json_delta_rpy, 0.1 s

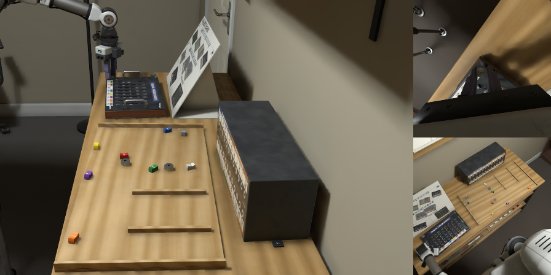R 528 461 851, 0 0 -100, 50 87 0, 23. Base. Camera 874 -1287 1462, 2 89 -45, 100 0 5

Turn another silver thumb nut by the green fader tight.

{"arm": {"rotation": {"roll": -0.1, "pitch": 0.0, "yaw": -12.4}, "grip": 0.00}}
